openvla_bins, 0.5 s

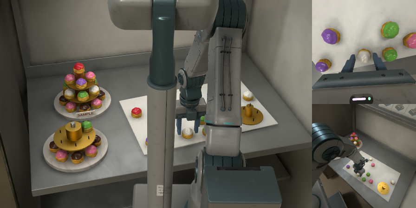R 111 91 1586, -1 79 61, 99 -9 14, 50. Camera 1068, 1 -79 -61

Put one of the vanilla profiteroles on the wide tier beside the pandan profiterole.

128 132 131 128 128 128 117
